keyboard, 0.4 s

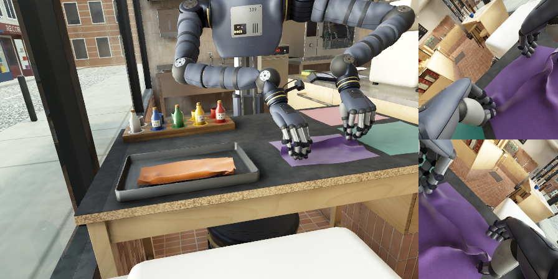R 222 294 676, 2 100 -6, 36 -6 -93, 56, tips 15 13 124, 21 84 126, 4 84 126, -13 85 122, -28 87 109. L 397 276 718, 1 100 -6, 1 6 100, 0, tips 15 -37 125, 21 -51 126, 4 -49 126, -12 -47 122, -27 -49 109. Base. Camera 311, -2 34 94, 100 7 0

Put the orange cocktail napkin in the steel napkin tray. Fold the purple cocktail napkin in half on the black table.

R> s1 z4 thumb -1 -8 1
